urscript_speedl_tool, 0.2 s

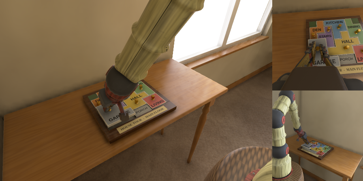R -123 447 488, -30 79 53, 87 -1 50, 15. Camera 526, -1 61 79, 100 2 0

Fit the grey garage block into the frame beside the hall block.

speedl(in_tool([-0.013, 0.001, 0.022, 0.01, 0.00, 0.00]), a=5)
rq_move(254)
